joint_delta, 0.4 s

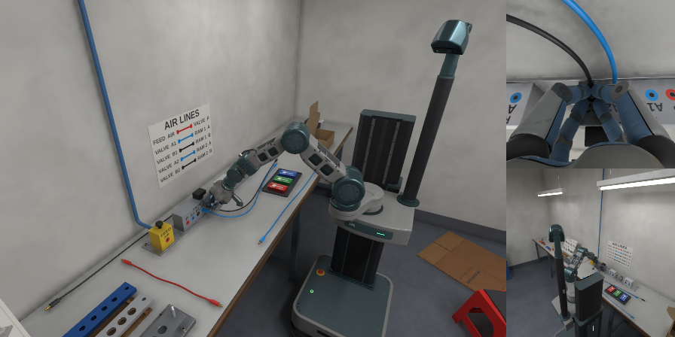R joints 19 55 42 93 11 12 -32, 321 -617 63, -2 -57 -82, 69 -60 40, 11, tips 0 -12 160, 14 0 160, 0 18 157, -18 0 158. Torso joints 552. Base. Camera 1150 93 822, -76 -45 -47, -51 86 -1

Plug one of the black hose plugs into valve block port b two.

R505496505491499500499489t500539471i447500449m500500500r500500501 B500500500
